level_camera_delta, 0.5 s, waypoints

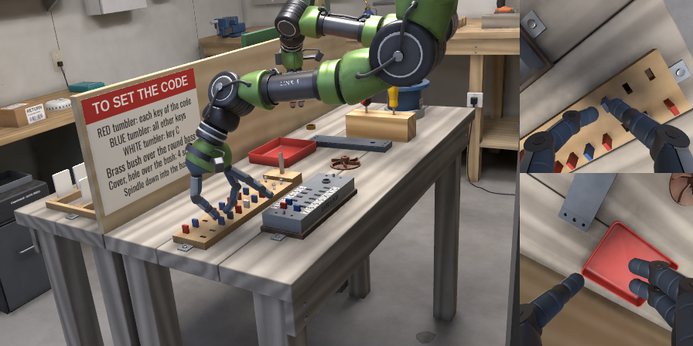R 66 340 1501, 0 100 0, 7 0 -100, 45, tips 0 -31 145, 12 30 146, -12 30 146. L -123 441 1010, 8 100 -5, -96 6 -26, 53, tips 0 11 146, 12 -103 128, -12 -15 146. Base. Camera 490, -3 34 94, 100 10 0

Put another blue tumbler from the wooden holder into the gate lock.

R500500500500500500501t500500500i500500500m500500500 L499513500500500501498t500498499i500500500m500504499
